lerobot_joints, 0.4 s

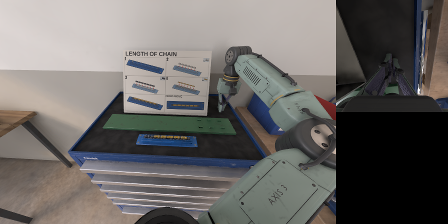R joints 70 110 -79 74 106 -106 20, 720 -292 17, -1 -2 -100, -22 -98 3, 1. Torso joints 569. Base. Head -1 37. Camera 243 -2 353, 80 -2 -60, -2 -100 0
{"j1.pos": 69.5, "j2.pos": 110.2, "j3.pos": -79.4, "j4.pos": 73.7, "j5.pos": 105.6, "j6.pos": -105.9, "j7.pos": 20.4, "grip.pos": 1, "t1.pos": 569.2, "forward.pos": 0.0, "left.pos": 0.0, "turn_left.pos": 0.0, "pan.pos": -1.2, "tilt.pos": 37.1}

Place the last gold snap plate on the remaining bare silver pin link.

{"j1.pos": 69.7, "j2.pos": 110.5, "j3.pos": -79.0, "j4.pos": 73.4, "j5.pos": 105.8, "j6.pos": -106.4, "j7.pos": 20.2, "grip.pos": 0, "t1.pos": 569.1, "forward.pos": 0.0, "left.pos": 0.2, "turn_left.pos": 0.0, "pan.pos": -1.2, "tilt.pos": 37.1}
